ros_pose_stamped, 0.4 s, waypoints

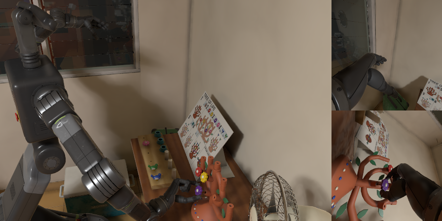R 422 -499 147, 89 -46 -5, 45 82 35, 22, tips 15 21 124, 16 70 125, 6 45 63, -10 43 56, -22 42 51. L 383 332 577, 65 -39 -66, -70 -64 -32, 96, tips 15 12 123, 21 -106 124, 4 -106 125, -13 -107 122, -28 -104 102. Base. Camera -118 -1155 971, 45 75 -49, 86 -51 1
right_pose: {position: {x: 0.4223, y: -0.4990, z: 0.1465}, orientation: {x: 0.296, y: 0.662, z: -0.039, w: 0.687}}
right_gripper: {position: 0.0215}
right_thumb: {thumb_x: 0.0152, thumb_y: 0.0209, thumb_z: 0.1244}
right_index: {index_x: 0.0155, index_y: 0.0702, index_z: 0.1252}
right_middle: {middle_x: 0.0064, middle_y: 0.0448, middle_z: 0.0629}
right_ring: {ring_x: -0.0099, ring_y: 0.0429, ring_z: 0.0559}
right_little: {little_x: -0.0216, little_y: 0.0415, little_z: 0.0509}
left_pose: {position: {x: 0.3826, y: 0.3325, z: 0.5767}, orientation: {x: 0.805, y: -0.424, z: 0.414, w: 0.022}}
left_gripper: {position: 0.0960}
left_thumb: {thumb_x: 0.0150, thumb_y: 0.0120, thumb_z: 0.1231}
left_index: {index_x: 0.0211, index_y: -0.1056, index_z: 0.1242}
left_middle: {middle_x: 0.0039, middle_y: -0.1062, middle_z: 0.1253}
left_ring: {ring_x: -0.0126, ring_y: -0.1069, ring_z: 0.1215}
left_little: {little_x: -0.0281, little_y: -0.1044, little_z: 0.1022}
base: {forward: 0.0000, left: 0.0000, turn_left: 0.000}

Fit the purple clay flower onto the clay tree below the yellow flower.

right_pose: {position: {x: 0.4275, y: -0.5003, z: 0.1433}, orientation: {x: 0.296, y: 0.662, z: -0.038, w: 0.687}}
right_gripper: {position: 0.0065}
right_thumb: {thumb_x: 0.0160, thumb_y: 0.0299, thumb_z: 0.1231}
right_index: {index_x: 0.0163, index_y: 0.0624, index_z: 0.1238}
right_middle: {middle_x: 0.0064, middle_y: 0.0448, middle_z: 0.0628}
right_ring: {ring_x: -0.0100, ring_y: 0.0432, ring_z: 0.0557}
right_little: {little_x: -0.0209, little_y: 0.0407, little_z: 0.0516}
left_pose: {position: {x: 0.3825, y: 0.3323, z: 0.5768}, orientation: {x: 0.806, y: -0.424, z: 0.413, w: 0.023}}
base: {forward: 0.0001, left: -0.0008, turn_left: -0.001}
